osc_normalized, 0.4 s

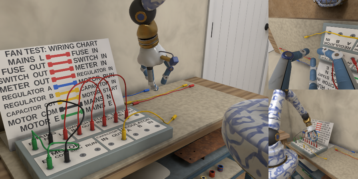R 483 80 190, 12 -37 -92, 47 84 -28, 26, tips 0 -21 146, 18 10 146, -18 10 146. Base. Camera -110 663 461, 73 -60 -34, -63 -77 0

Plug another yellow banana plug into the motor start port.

[-0.003, -0.358, -0.325, -0.370, 0.164, 0.528, 0.64, 0.000, 0.000, 0.000, 0.000, 0.000, 0.000, 0.000, 0.000, 0.000, 0.000, 0.000, 0.000]
